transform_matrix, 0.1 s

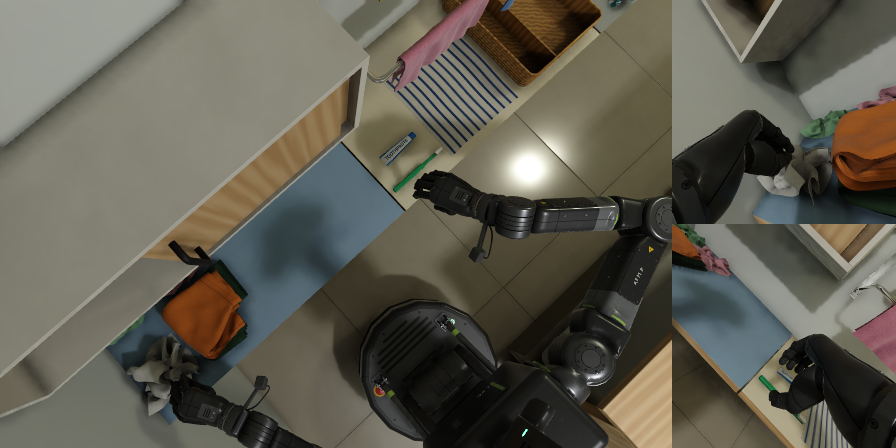R 489 -255 145, 25 8 -97, 92 30 26, 43, tips 15 18 125, 21 75 126, 4 76 126, -13 77 122, -28 79 109. L 560 462 92, 64 25 -73, -62 -40 -68, 0, tips 13 -43 123, 22 -51 126, 4 -51 126, -13 -51 122, -28 -53 109. Base. Camera 501 34 1179, 9 -8 -99, -67 -74 0
right matrix: -0.306 0.919 0.249 0.489 0.952 0.296 0.077 -0.255 -0.003 0.260 -0.966 0.145; gripper: 0.043; thumb: 0.015 0.018 0.125; index: 0.021 0.075 0.126; middle: 0.004 0.076 0.126; ring: -0.013 0.077 0.122; little: -0.028 0.079 0.109
left matrix: 0.456 -0.617 0.641 0.560 -0.884 -0.396 0.248 0.462 0.101 -0.680 -0.726 0.092; gripper: 0.000; thumb: 0.013 -0.043 0.123; index: 0.022 -0.051 0.126; middle: 0.004 -0.051 0.126; ring: -0.013 -0.051 0.122; little: -0.028 -0.053 0.109
base: 0.000 0.000 0.000

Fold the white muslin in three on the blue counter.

right matrix: -0.306 0.919 0.248 0.489 0.952 0.295 0.078 -0.255 -0.002 0.260 -0.966 0.145; thumb: 0.015 0.018 0.124; ring: -0.013 0.076 0.122; little: -0.028 0.078 0.109
left matrix: 0.507 -0.577 0.640 0.552 -0.849 -0.461 0.257 0.456 0.147 -0.674 -0.724 0.090; thumb: 0.014 -0.043 0.123; index: 0.022 -0.052 0.126; middle: 0.004 -0.053 0.126; ring: -0.013 -0.053 0.122; little: -0.028 -0.055 0.109
